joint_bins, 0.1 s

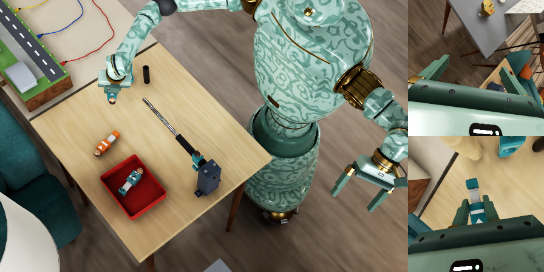R joints 77 49 -76 75 95 -107 5, 572 -418 72, 6 -27 -96, -82 54 -21, 31. L joints -19 79 76 127 133 -127 -66, 371 468 396, 63 8 -77, 56 -74 38, 110. Torso joints 304. Base. Camera 1071 581 1688, -35 -35 -87, -76 64 5

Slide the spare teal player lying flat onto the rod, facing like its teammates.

122 139 133 145 121 146 141 49 128 128 128 128 128 128 128 255 128 128 128 128
